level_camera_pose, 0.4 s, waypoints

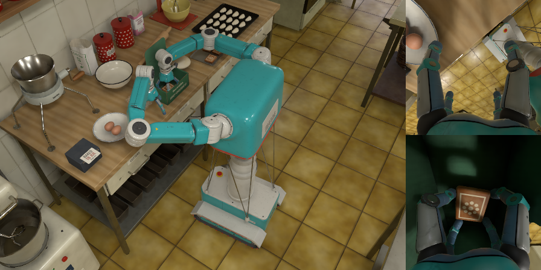R -230 1412 1550, 0 100 -1, 18 -1 -98, 67, tips 0 -46 123, 46 0 122, 0 34 122, -40 0 122. L -280 1279 1271, 0 100 0, 49 0 87, 126, tips 0 73 123, 73 0 123, 0 -73 123, -73 0 123. Base. Camera 1446, -2 76 65, 100 3 0
R443853638500600499518499402067t500500500i500500500m500500500r500500500 L430820568500600500549500587126t500500500i500500500m500500500r500500500 B500500500

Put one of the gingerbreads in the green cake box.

R444831640500600500518500402088t500495500i506500501m500515501r490500501 L430820567500600500549500587126
